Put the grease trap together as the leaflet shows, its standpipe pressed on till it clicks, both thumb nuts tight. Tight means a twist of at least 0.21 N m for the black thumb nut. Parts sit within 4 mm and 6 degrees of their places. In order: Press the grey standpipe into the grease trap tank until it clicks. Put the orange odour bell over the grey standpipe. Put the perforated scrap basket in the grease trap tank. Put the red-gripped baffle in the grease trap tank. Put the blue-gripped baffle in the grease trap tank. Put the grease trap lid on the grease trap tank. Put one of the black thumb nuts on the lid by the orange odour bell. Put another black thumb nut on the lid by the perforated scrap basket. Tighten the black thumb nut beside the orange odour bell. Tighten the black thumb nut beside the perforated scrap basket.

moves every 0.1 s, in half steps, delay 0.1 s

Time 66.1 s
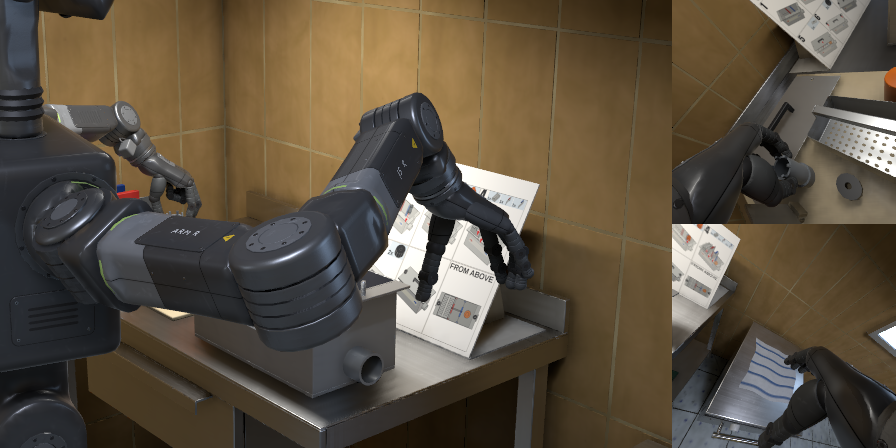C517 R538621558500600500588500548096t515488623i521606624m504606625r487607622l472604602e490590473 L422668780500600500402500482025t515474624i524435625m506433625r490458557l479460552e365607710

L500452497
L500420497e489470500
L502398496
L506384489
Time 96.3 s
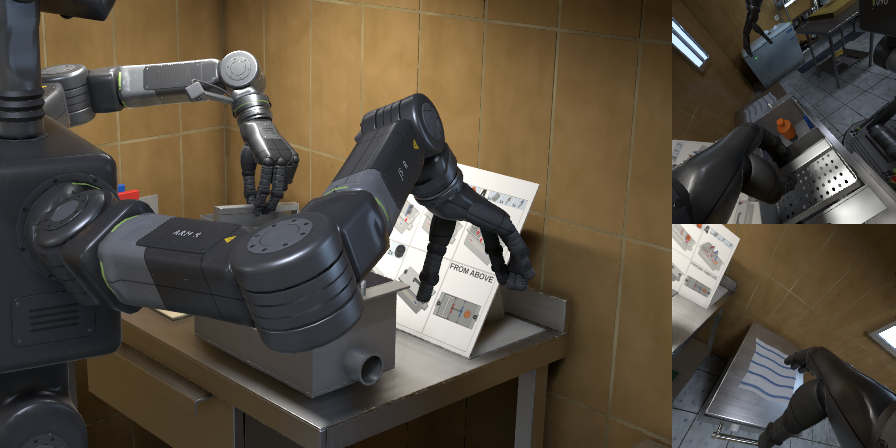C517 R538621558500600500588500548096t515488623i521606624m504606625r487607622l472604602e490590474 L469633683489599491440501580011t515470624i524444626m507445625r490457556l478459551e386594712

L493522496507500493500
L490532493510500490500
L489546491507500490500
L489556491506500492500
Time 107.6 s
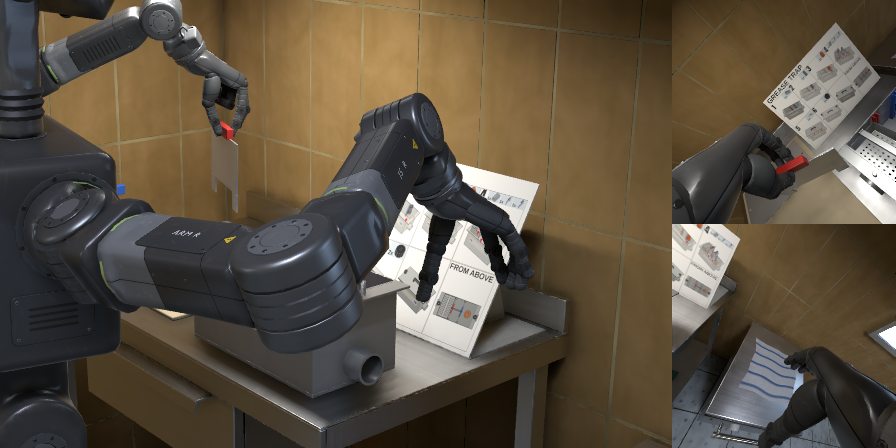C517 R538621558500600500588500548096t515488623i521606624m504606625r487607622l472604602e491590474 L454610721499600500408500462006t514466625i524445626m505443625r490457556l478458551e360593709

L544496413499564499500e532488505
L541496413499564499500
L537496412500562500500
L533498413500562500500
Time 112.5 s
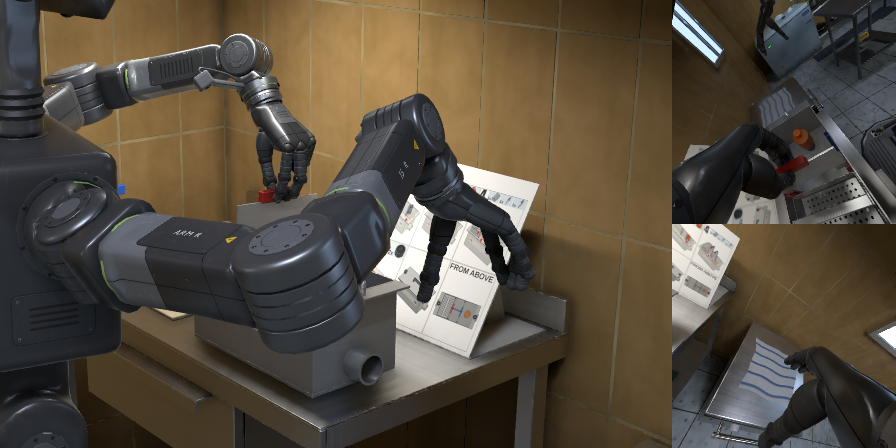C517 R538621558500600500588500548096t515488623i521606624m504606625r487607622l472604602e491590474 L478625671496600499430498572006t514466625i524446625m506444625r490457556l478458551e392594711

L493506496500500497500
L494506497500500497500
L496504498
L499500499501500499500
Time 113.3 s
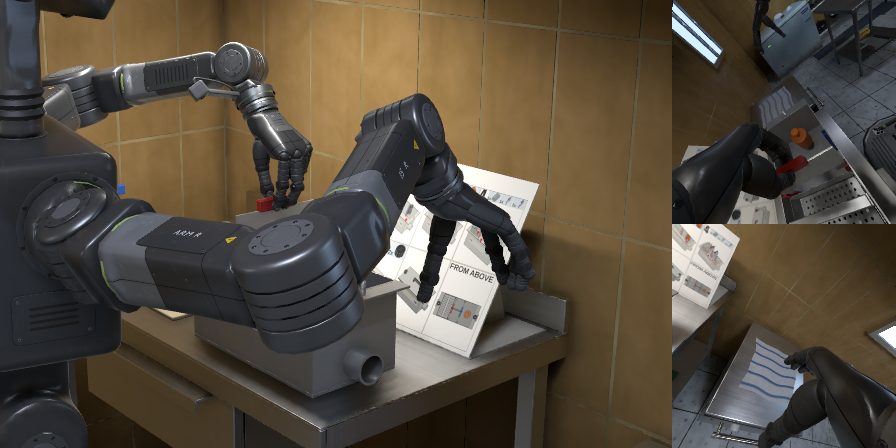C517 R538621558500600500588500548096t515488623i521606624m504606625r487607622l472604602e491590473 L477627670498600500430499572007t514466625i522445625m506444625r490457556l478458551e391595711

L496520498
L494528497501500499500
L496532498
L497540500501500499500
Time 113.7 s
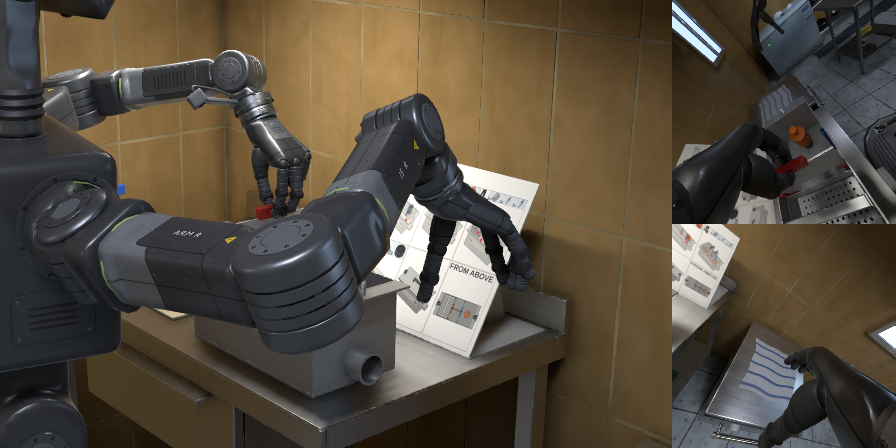C517 R538621558500600500588500548096t515488623i521606624m504606625r487607622l472604602e491590473 L477632670499600501430499572007t514466625i522445625m506444625r490457556l478458551e390597711

L497550500
L499554499
L497556500
L497554500e493514501
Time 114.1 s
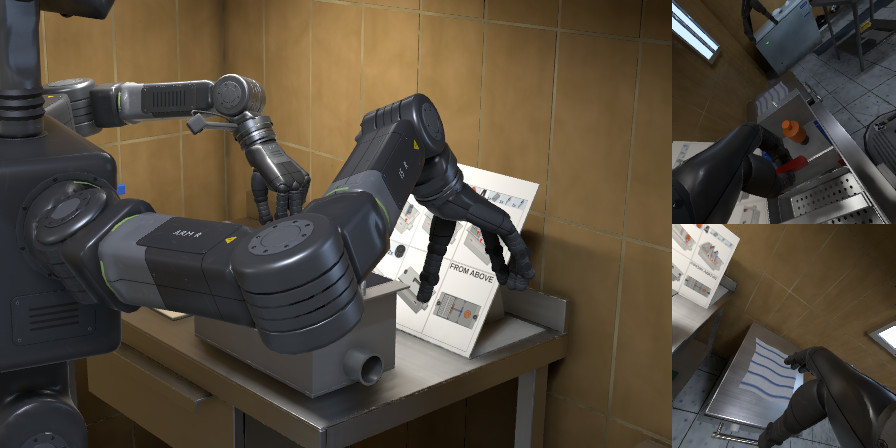C517 R538621558500600500588500548096t515488623i521606624m504606625r487607622l472604602e491590473 L476641670499600501430498572007t514466625i522445625m506444625r490457556l478458551e389600712

L497550500
L499536499
L499524499t504479492i499516493
L499514499
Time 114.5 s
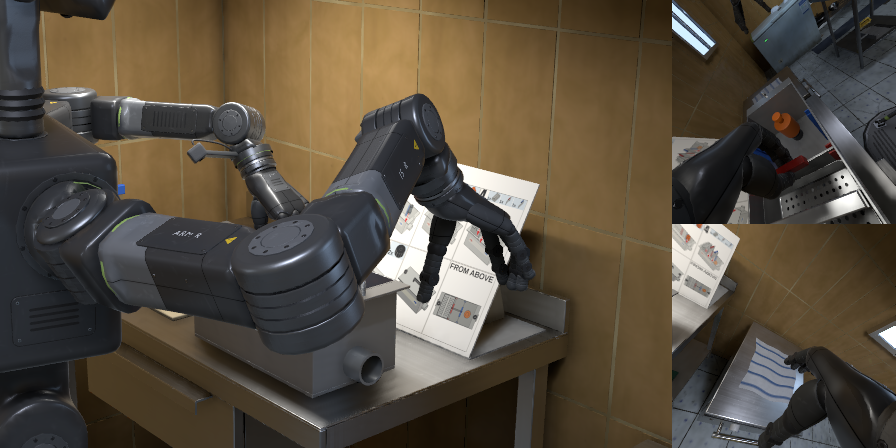C517 R538621558500600500588500548096t515488623i521606624m504606625r487607622l472604602e491590474 L476652670499600501430498571007t514466625i522445625m506444625r490457556l478458551e388604712

L499512501
L497506500
hold
hold
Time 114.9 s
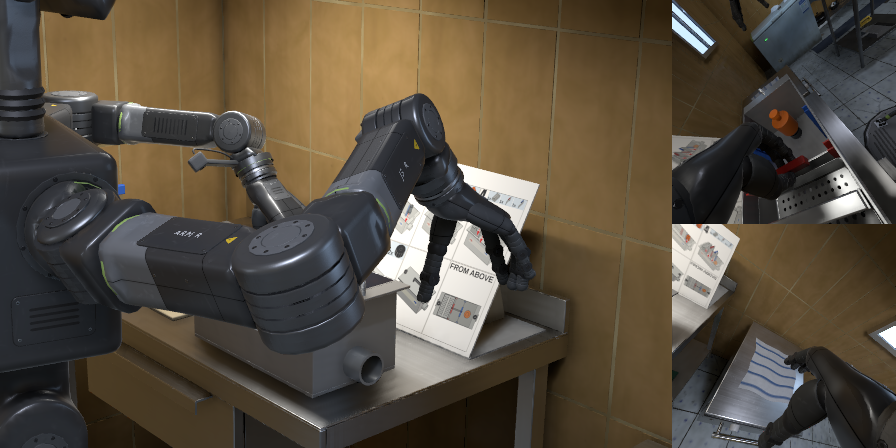C517 R538621558500600500588500548096t515488623i521606624m504606625r487607622l472604602e491590474 L477654670499600501430499571006t515467625i526447625m506444625r490457556l478458551e388604712

hold
L497502500t501489497i497508497m500504498
L497500500t500501500i500501500m500501500
Li500499500m500499500
L496494501t500501500i500498500m500498500
L494476503t500501500i500498500m500497500
L491452508499500499500t500502500i500498500m500497500
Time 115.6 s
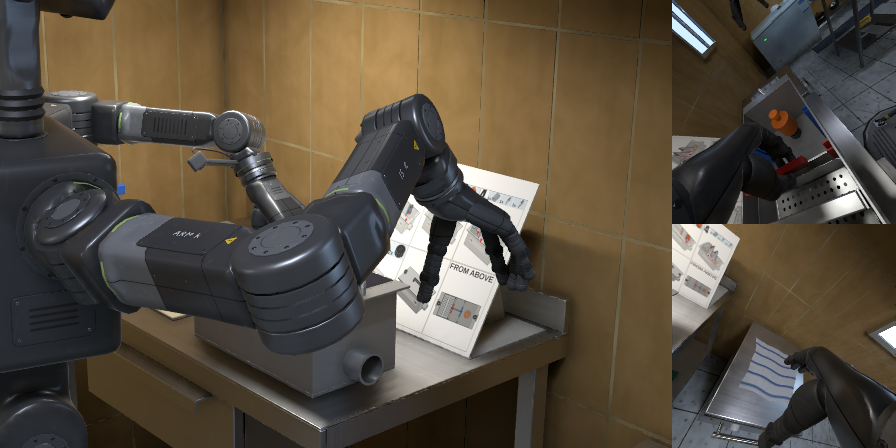C517 R538621558500600500588500548096t515488623i521606624m504606625r487607622l472604602e491590474 L476654670499600501430498571011t515469625i526444626m506442625r490457556l478458551e388604712

L480432528t500507500i500489500m500492500r500501504l501502502
L465426547499496499500t500505500i498487499m500492500l500501502
L458442557499480499500i498491499r500502507l500501504
L458466554500462500500i498497500l500501503
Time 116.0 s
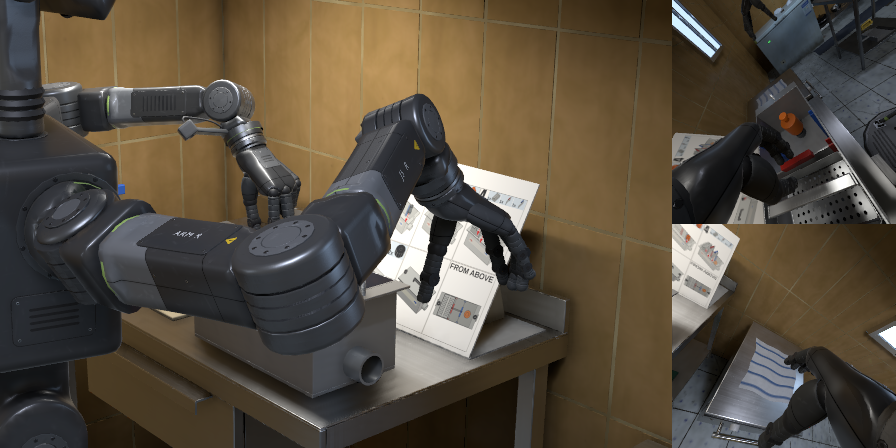C517 R538621558500600500588500548096t515488623i521606624m504606625r487607622l472604602e491590474 L471640678500600500426500568027t514474625i525432625m506433625r490459560l478459553e380601712

L461482552500446500500t501499499r500500504l501502504
L461486552500438500500r500500502l501502503
L455490560500436500500r500500502l501501504
L449494568500436500500l500500502
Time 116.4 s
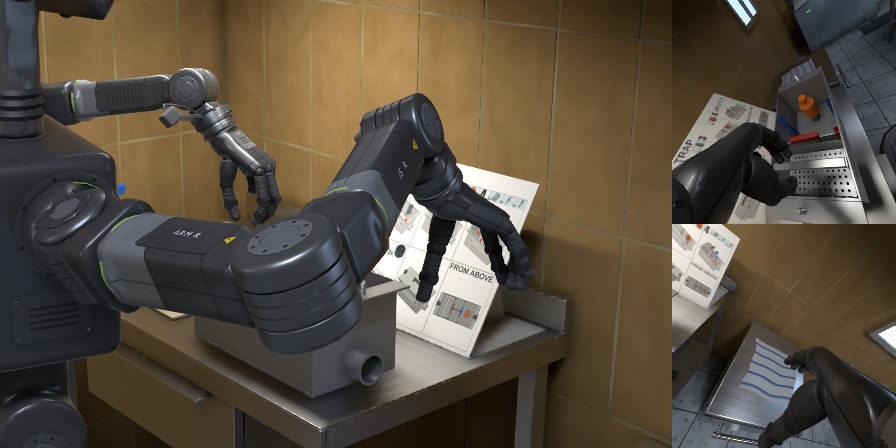C517 R538621558500600500588500548096t515488623i521606624m504606625r487607622l472604602e491590474 L462637689500600500406500533026t515473624i524432626m506433625r490459564l479461558e364600710

L443498577500436500500r500500501
L439498584500434500500l500500501
L437500588500434500500
L436500586501436501500
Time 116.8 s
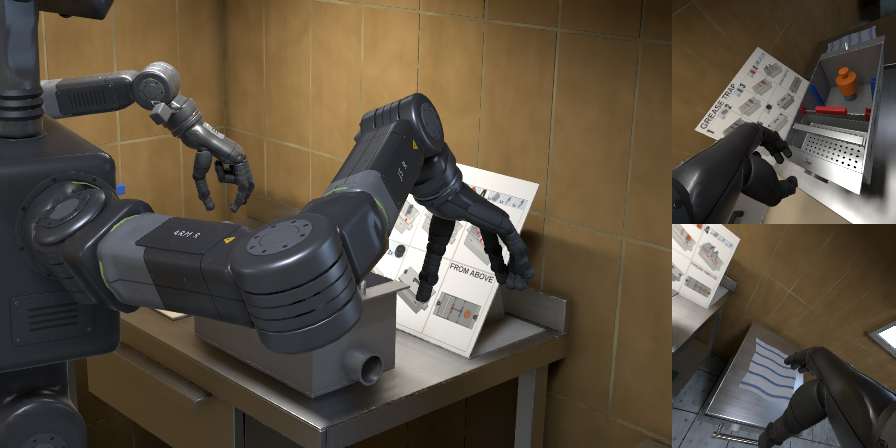C517 R538621558500600500588500548096t515488623i521606624m504606625r487607622l472604602e491590474 L450637705501600500401501488026t515473624i524432626m506433625r490459565l478461559e349600706

L436500586500436503500r500501501
L437500588501436501500
L439500586500436500500
L439500586500434500500e471506484
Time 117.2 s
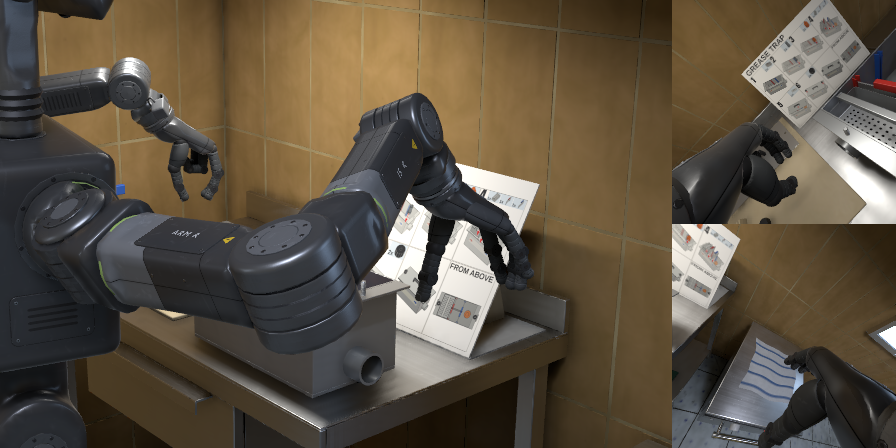C517 R538621558500600500588500548096t515488623i521606624m504606625r487607622l472604602e491590473 L437637722500600500416500446026t515473624i524432626m506433625r490460566l478461560e339600701

Re500496500 L436500586501434501500e479510487
L439500586501436501500
L439498586501436501500
L437502588500436503500
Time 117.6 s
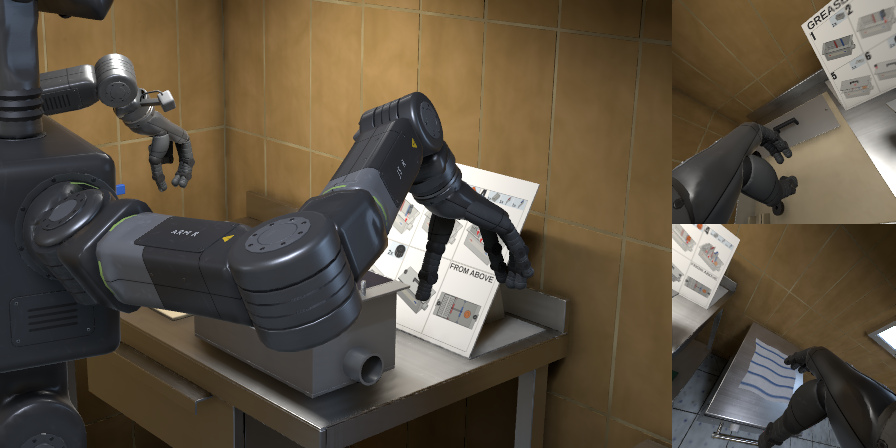C517 R538621558500600500588500548096t515488623i521606624m504606625r487607622l472604602e490589473 L423637740500600500449500414026t515473624i524432626m506433625r490460566l478461560e335601698

L439500586501436501500
L439500586500434500500
L440500585500436500500
L440500585501436501500
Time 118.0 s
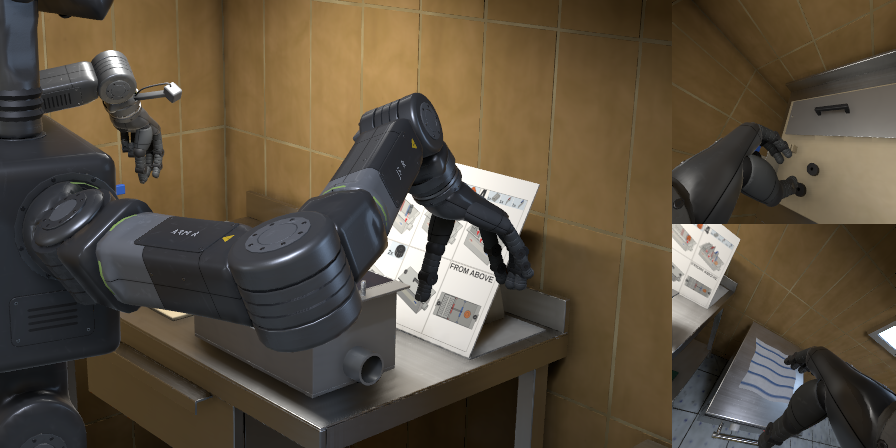C517 R538621558500600500588500548096t515488623i521606624m504606625r487607622l472604602e490590473 L410638757501600499492499400026t515473624i524432626m506433625r490460566l478461560e337601699

L445500578501436501500
L449502571501434501500
L458504563501434501500
L464506554500438503500
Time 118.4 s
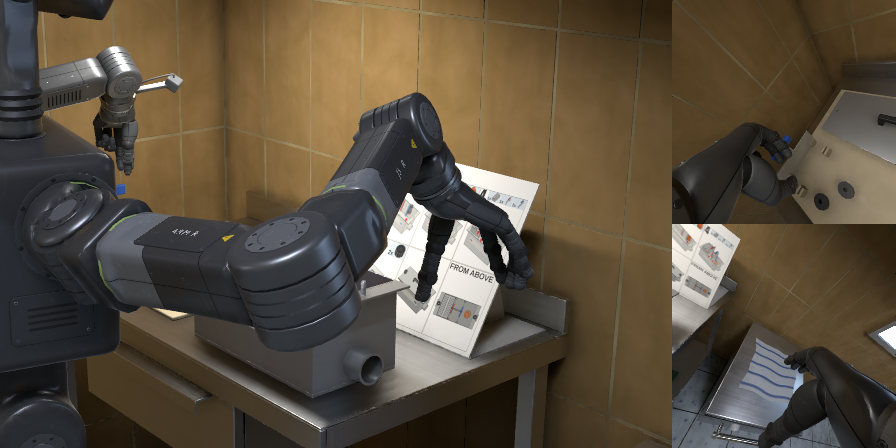C517 R538621558500600500588500548096t515488623i521606624m504606625r487607622l472604602e490590473 L399638772501600500537499407026t515473624i524432626m506433625r490460566l478461560e344601703

L466508552500444503500
L462514553501454501500
L462526553501474501500
L465536547
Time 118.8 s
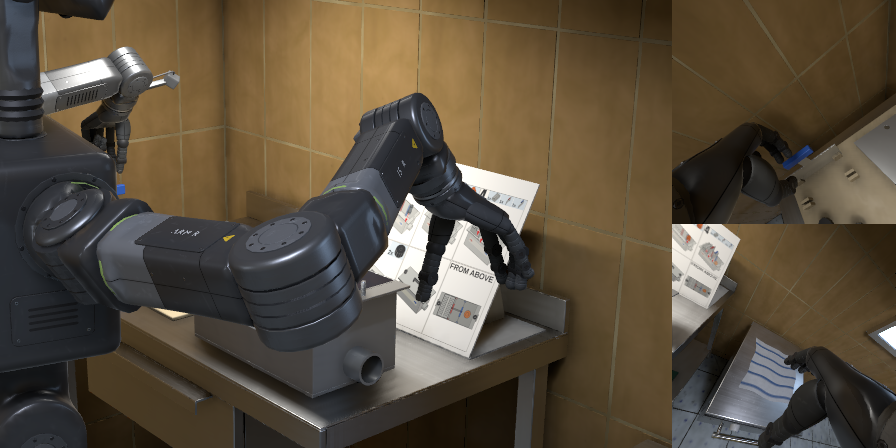C517 R538621558500600500588500548096t515488623i521606624m504606625r487607622l472604602e490590473 L392641782500600500563500423026t515473624i524432625m506433625r490460566l478461560e351601707

L478536529
L491528511
L500514500501500499500
hold
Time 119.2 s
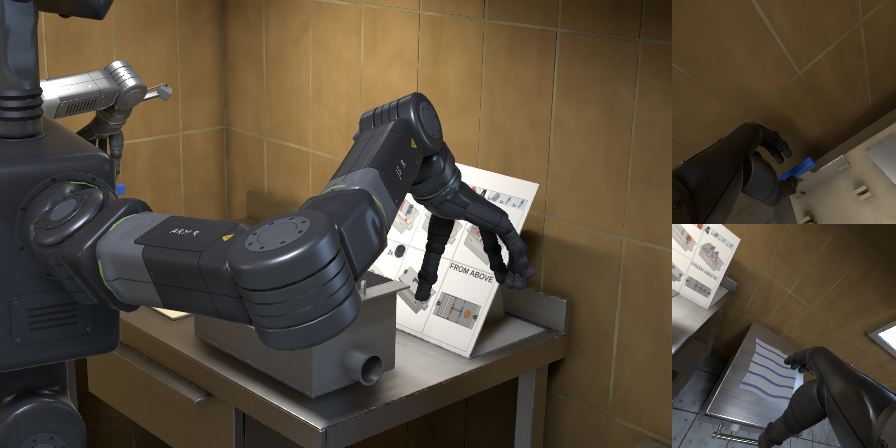C517 R538621558500600500588500548096t515488623i521606624m504606625r487607622l472604602e490590473 L388648787500600499564500423026t515473624i524432626m506433625r490460566l478461560e353602707

L501498499
hold
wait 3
L506496497
hold
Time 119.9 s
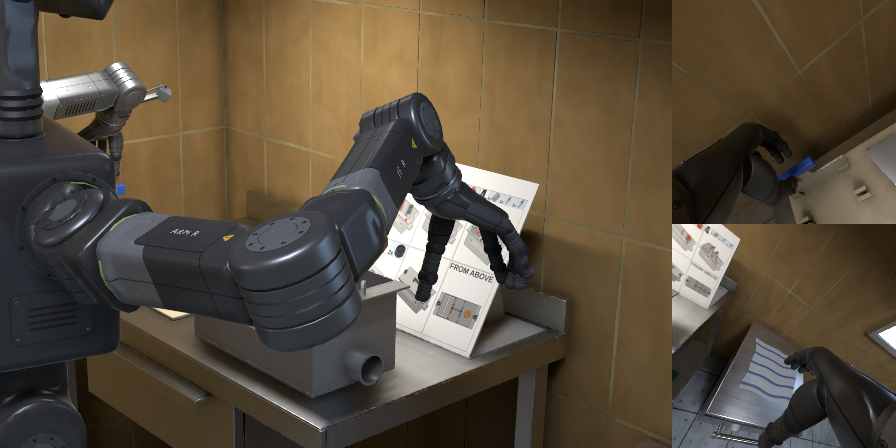C517 R538621558500600500588500548096t515488623i521606624m504606625r487607622l472604602e490590473 L388648787500600500565500424026t515473624i524432625m506433625r490460566l478461560e353602707

hold
L501498499
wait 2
L501508499
L501520499i500501500m501501500
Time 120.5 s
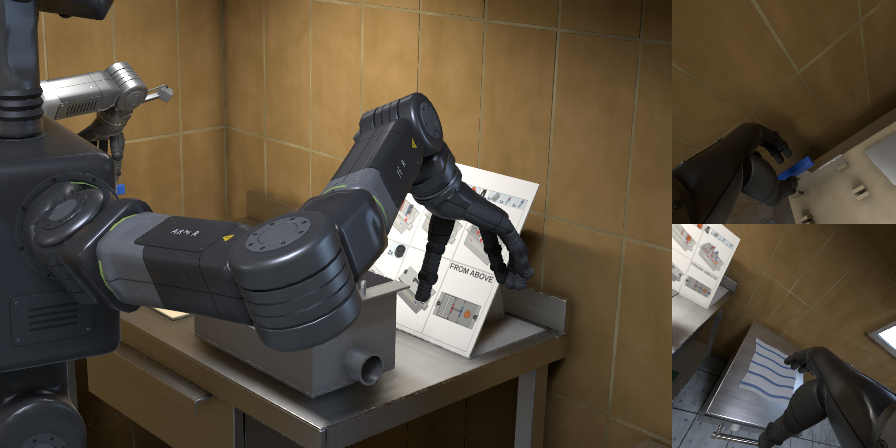C517 R538621558500600500588500548096t515488623i521606624m504606625r487607622l472604602e490590473 L388649787500600500565500424026t515473624i524432626m506433625r490460566l478461560e353602707

L501526499t500497499i499503499m500502499r500500499l500500499
L500526497t500499501i500502500m500501500l501500500
L500520497t500497500i499502500m500502500
L500512500t500501501
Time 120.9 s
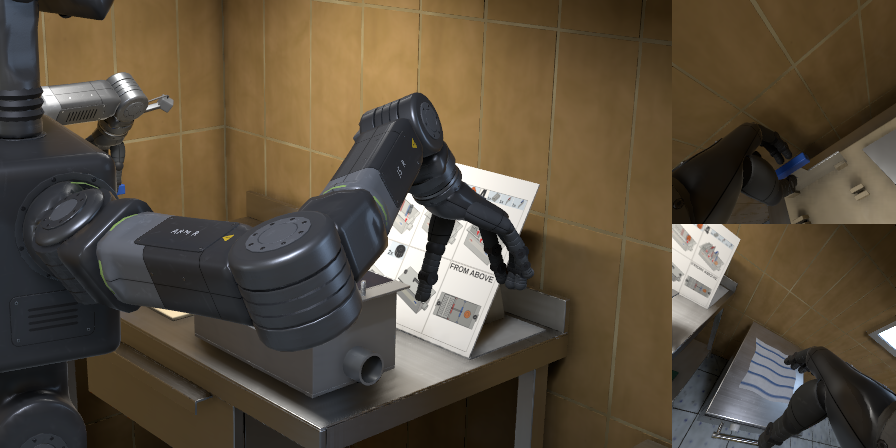C517 R538621558500600500588500548096t515488623i521606624m504606625r487607622l472604602e490590473 L388654787500600500565500424023t515472624i524434625m506434625r490460566l479461559e353603707

L500504500t500496500i500505500m500505500
L501500499m500505500
Lt500495500i500505500m500505500
Lt500496500i500505500m500505500
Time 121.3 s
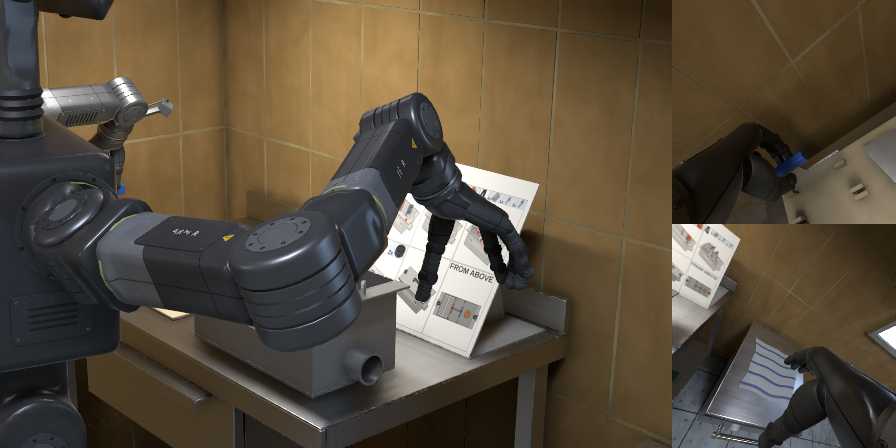C517 R538621558500600500588500548096t515488623i521606624m504606625r487607622l472604602e490590473 L388655787500600500565500424014t515468624i524439625m506440625r490460566l479461560e353603707

Lt500496500i500505500m500505500
Lt499496500i500505500m500505500
Lt500498499i500501499m500501499
Lt501490496i499504498m500504497r500499499l500499499
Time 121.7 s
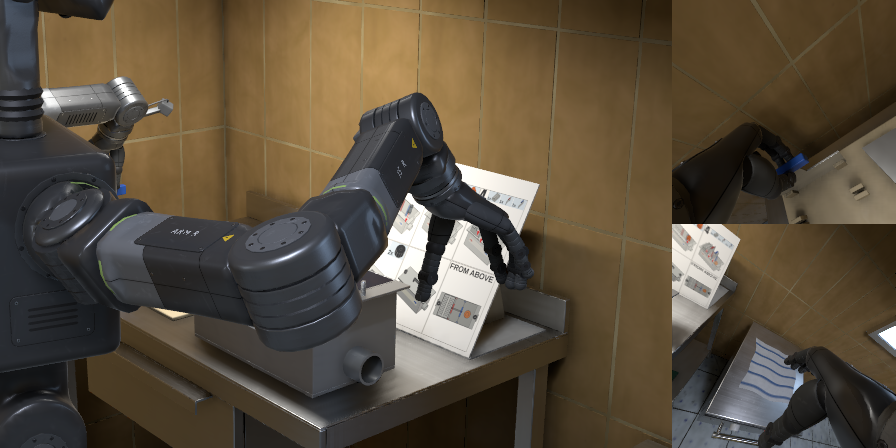C517 R538621558500600500588500548096t515488623i521606624m504606625r487607622l472604602e490590473 L388655787500600500565500424009t515467625i524443626m506443626r490460566l479461560e353603707

Lt502482493i498507497m499507496r500500497l500500497
Lt502478491i498510496m499510495
Lt502480492r500500497l501500497
L501492499t502480493r500500497l501499497
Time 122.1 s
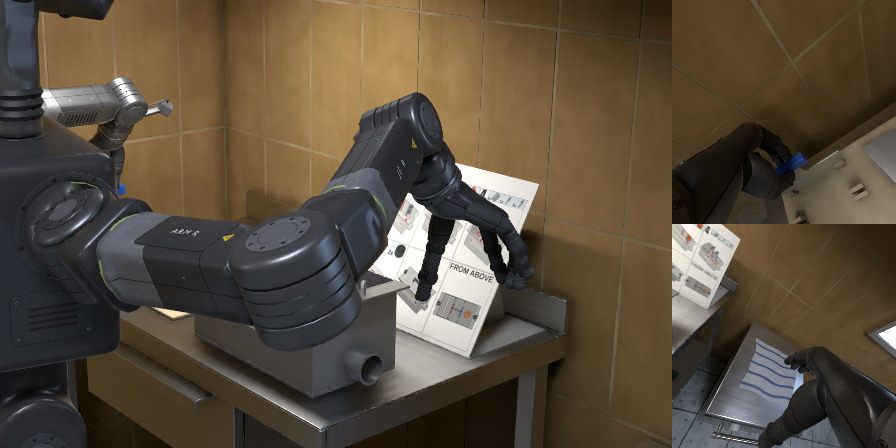C517 R538621558500600500588500548096t515488623i521606624m504606625r487607622l472604602e490590473 L388655787500600500565500424007t515465624i524443625m506443625r490460563l479461557e353603707

L501476499
L501450499r500500497l500500498
L502420496r500499497l500500498
L503394494e506480503
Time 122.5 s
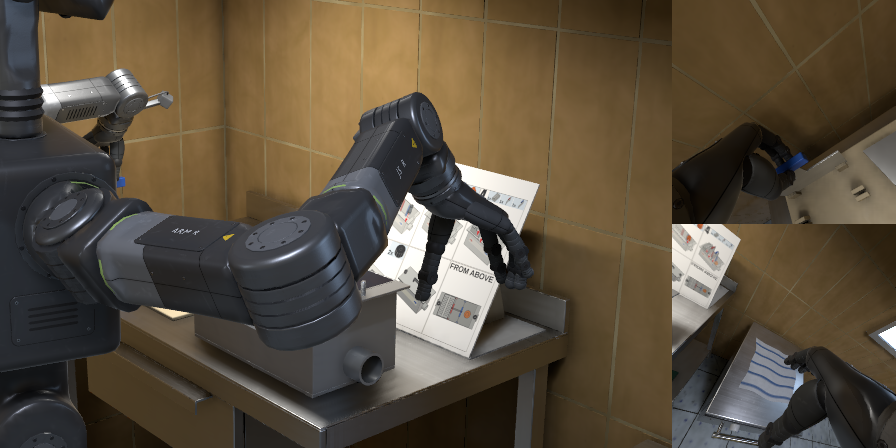C517 R538621559500600500588500548096t515488623i521606624m504606625r487607622l472604602e490590473 L388649787500600500565500424007t515465624i524443625m506443625r490460560l479460554e353602707

Re497494500 L507382487e511476503
L515380480i498510496r500499498l500499499
L525390465
L536400454499504501500
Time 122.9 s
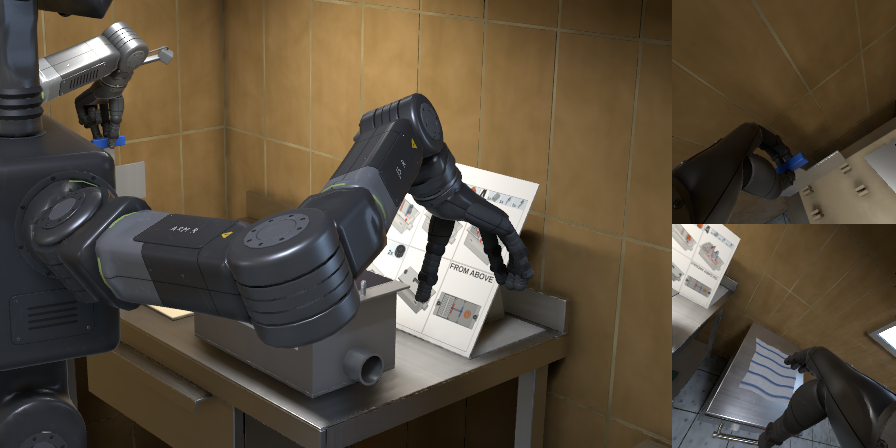C517 R538621558500600500588500548096t515488623i521606624m504606625r487607622l472604602e490589473 L391624784501600500565500424007t515465624i524443625m506443625r490459557l479459552e356598708

L541422447499522501500r499499499l500499499
L542444446500542500500
L541462441500556500500
L544470439500560500500
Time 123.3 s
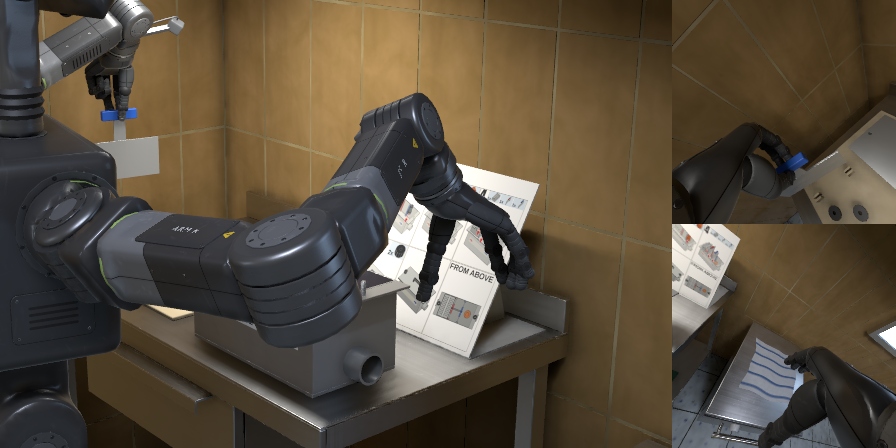C517 R538621558500600500588500548096t515488623i521606624m504606625r487607622l472604602e490589473 L398613775500600500549500413007t515465624i524443625m506443625r490458556l478458551e355597708

L552478428500564500500
L561486419500564500500
L567492411500566500500
L571494407499564499500
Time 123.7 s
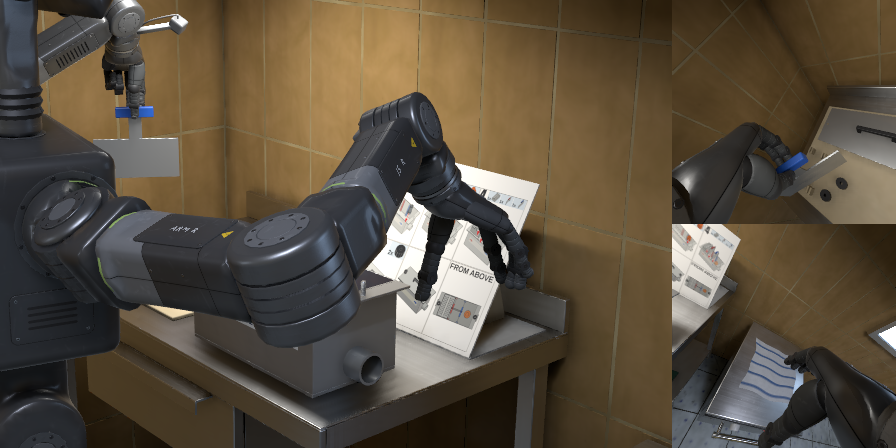C517 R538621558500600500588500548096t515488623i521606624m504606625r487607622l472604602e490589473 L411610758499600501501501400007t515465624i524443625m506443625r490458556l478458551e347598705

L571496404499564499500
L573498402497564500500
L573498402497564500500
L573496405499564499500
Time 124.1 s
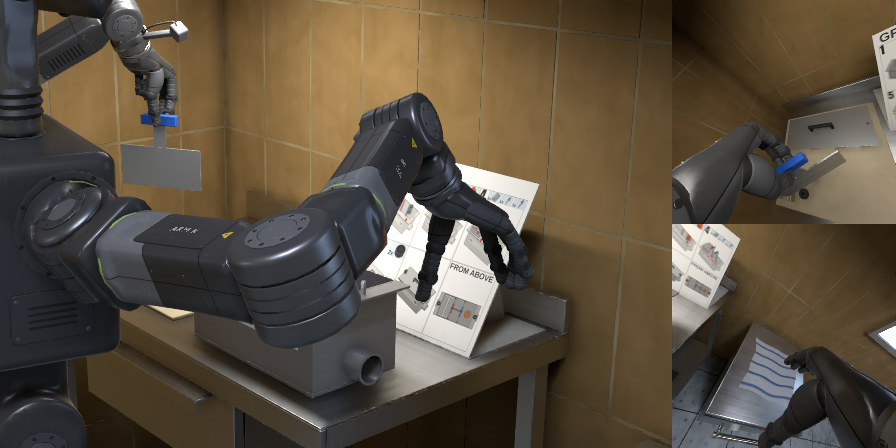C517 R538621558500600500588500548096t515488623i521606624m504606625r487607622l472604602e490589473 L425610739499600500458500409007t515465624i524443625m506443625r490458556l478458551e346598705

L574496404499566499500
L574496404499564499500
L573498402497564500500
Re499500501 L574498404499564499500e537486512
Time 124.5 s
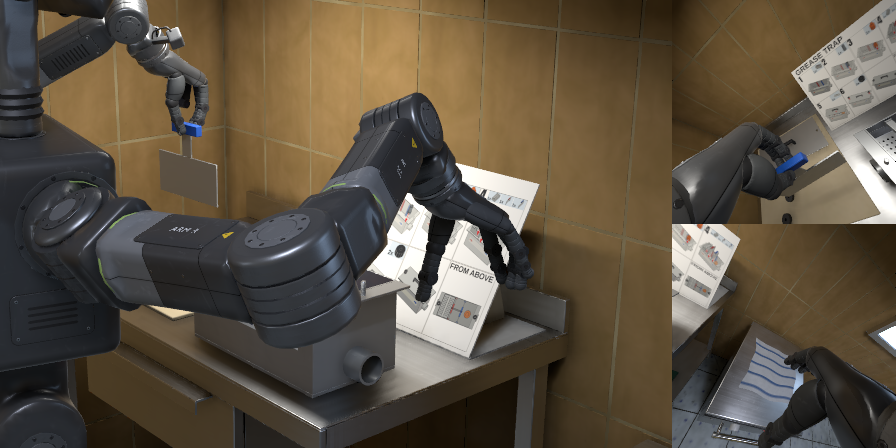C517 R538621558500600500588500548096t515488623i521606624m504606625r487607622l472604602e490589473 L440610720499600501422500437007t515465624i524443625m506443625r490458556l478458551e351597707

L574496404499564499500e542480512
L573496405499564499500
L571498404497564500500
L571498404497564500500
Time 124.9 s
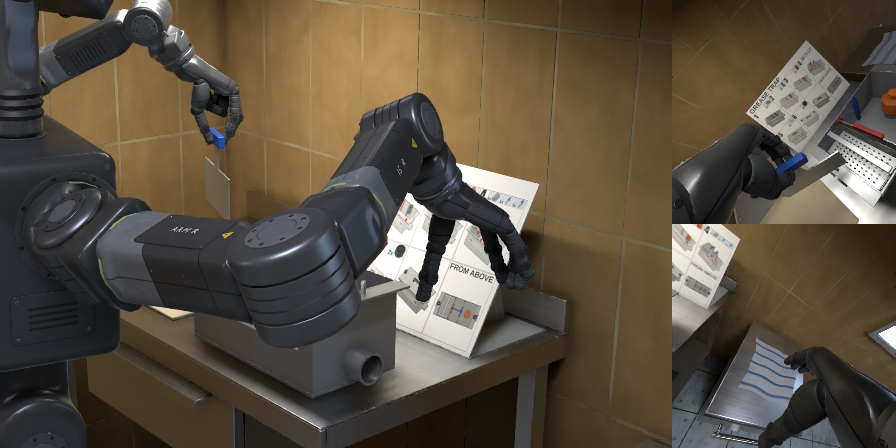C517 R538621558500600500588500548096t515488623i521606624m504606625r487607622l472604602e490589473 L454610701499600501403499477007t515465624i524443625m506443625r490458556l478458551e361594709

L573496405499564499500
L573498405499564499500
L571496407499564499500
L567498408499564499500e595486498
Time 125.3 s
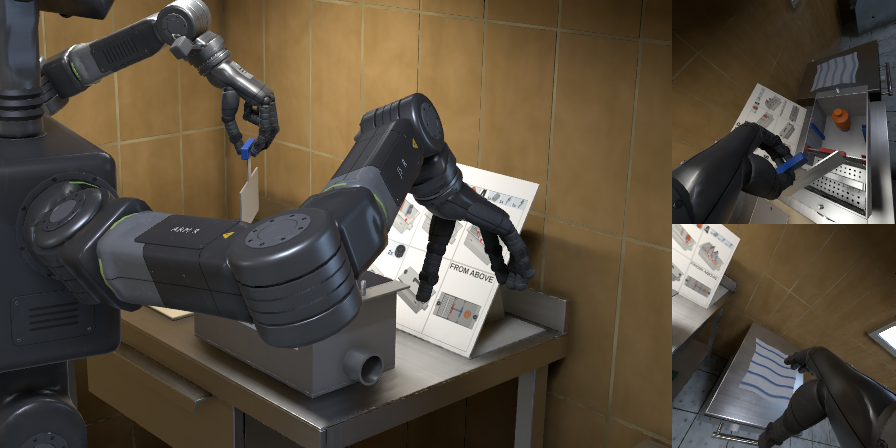C517 R538621558500600500588500548096t515488623i521606624m504606625r487607622l472604602e490589473 L469610682499600501402499522007t515465624i524443625m506443625r490458556l478458551e379592712

Re503510500 L560498418499564499500
L551500432500564500500
L541500444500564500500
L536502451499560499500
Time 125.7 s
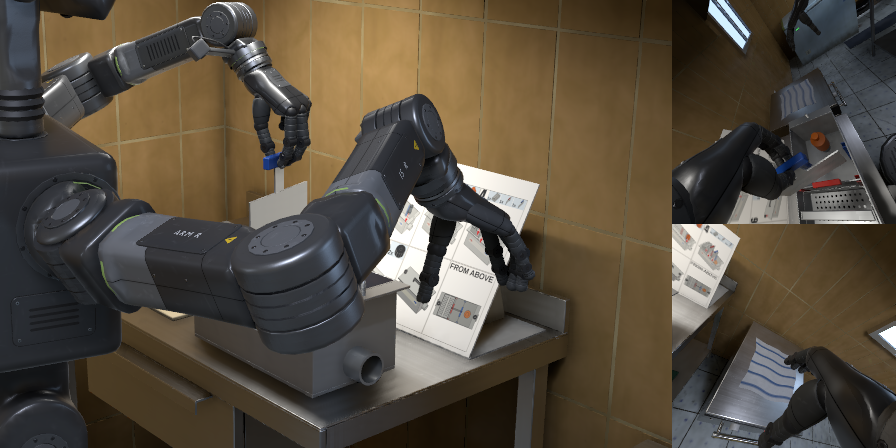C517 R538621558500600500588500548096t515488623i521606624m504606625r487607622l472604602e491590473 L480610668499600501422499563007t515465624i524443625m506443625r490458556l478458551e397591710

L541508447496540501500
L546514442496520504500
L538518453496506504500e553500483
L525518471497500503500e529500489
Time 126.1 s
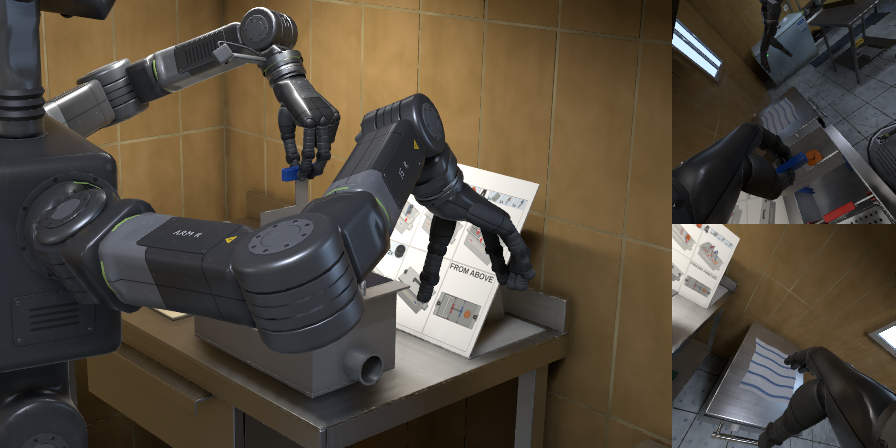C517 R538621558500600500588500548096t515488623i521606624m504606625r487607622l472604602e491590474 L488613658497600499435499576007t515465624i524443625m506443625r490458556l478458551e408592707

L510514487497498503500e510500496
L502510496e506502497
L499504501499500501500
hold
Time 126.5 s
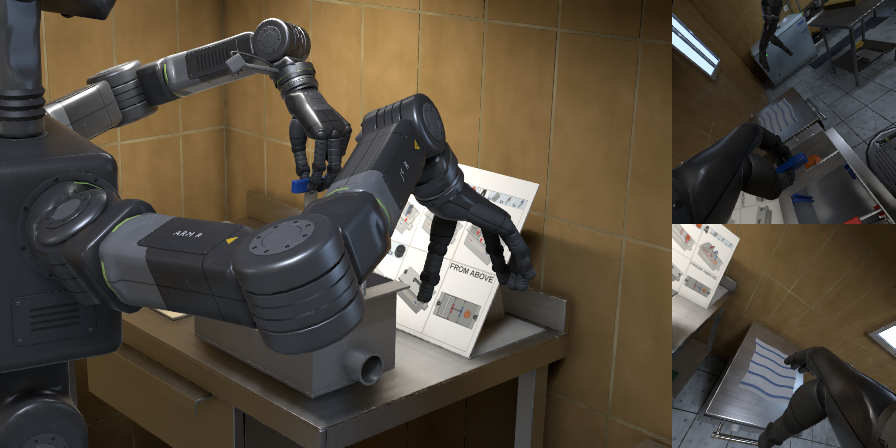C517 R538621558500600500588500548096t515488623i521606624m504606625r487607622l472604602e490590473 L491616655495600497435499576007t515465624i524443625m506443625r490458556l478458551e412592705

hold
hold
hold
hold
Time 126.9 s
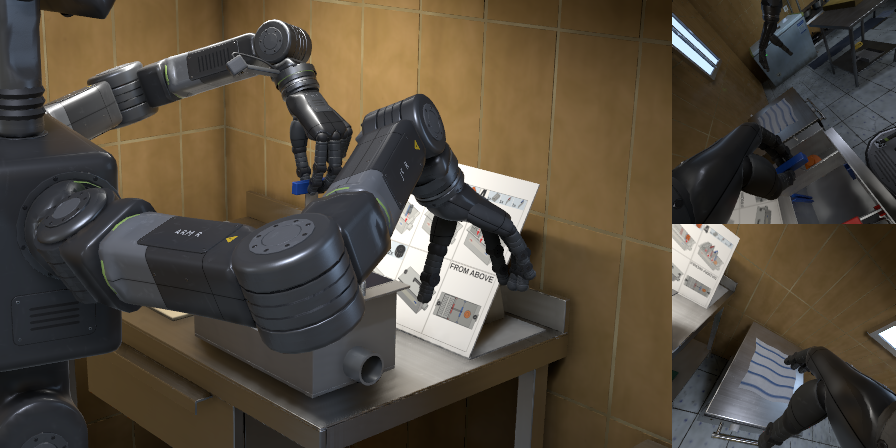C517 R538621558500600500588500548096t515488623i521606624m504606625r487607622l472604602e490590473 L491616656495600497435499576007t515465624i524443625m506443625r490458556l478458551e412592705

hold
L496496501
L493498501
L491498503
